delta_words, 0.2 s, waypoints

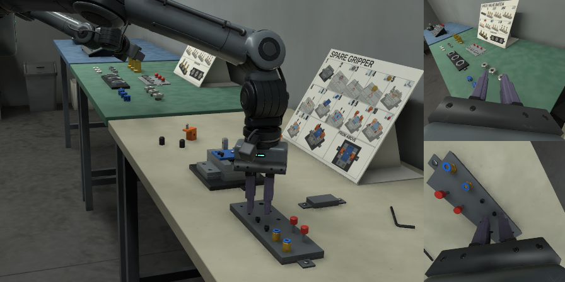R 96 407 961, 0 100 0, -98 0 18, 21. L -266 264 1989, 30 38 87, 85 32 -43, 29. Base. Camera 455, 0 28 96, 100 -2 0

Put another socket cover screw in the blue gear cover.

R left 1 down 7 near 1 L right 0
